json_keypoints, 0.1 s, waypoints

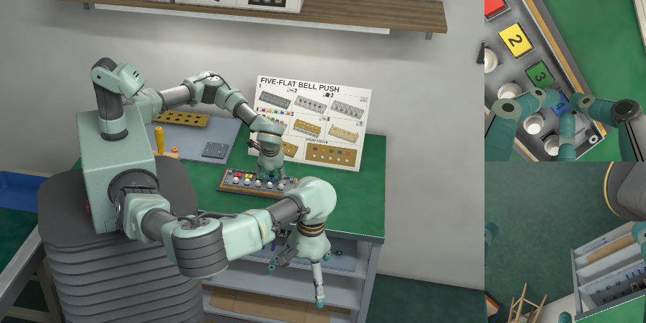R 383 -438 276, 0 0 -100, 0 100 0, 142, tips 0 -82 147, 71 41 147, -71 41 147. L 542 215 42, 15 28 -95, 45 83 32, 15, tips 0 13 145, 15 -6 147, -16 -7 146. Base. Camera -16 -1226 1254, 24 76 -60, 95 -30 0
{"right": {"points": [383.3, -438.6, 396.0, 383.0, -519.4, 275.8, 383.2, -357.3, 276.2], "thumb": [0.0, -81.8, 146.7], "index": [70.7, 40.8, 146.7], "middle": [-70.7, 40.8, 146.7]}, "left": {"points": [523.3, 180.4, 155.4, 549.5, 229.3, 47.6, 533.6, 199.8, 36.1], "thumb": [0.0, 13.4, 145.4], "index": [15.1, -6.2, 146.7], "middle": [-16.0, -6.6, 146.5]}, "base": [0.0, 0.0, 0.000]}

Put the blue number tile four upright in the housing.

{"right": {"points": [383.4, -437.7, 396.2, 383.2, -518.6, 276.1, 383.4, -356.5, 276.3]}, "left": {"points": [523.5, 180.7, 155.1, 546.4, 223.6, 44.9, 537.0, 206.1, 38.1], "thumb": [0.0, 14.4, 145.9], "index": [11.0, -6.3, 145.2], "middle": [-12.0, -7.1, 144.9]}, "base": [0.1, 0.1, -0.001]}
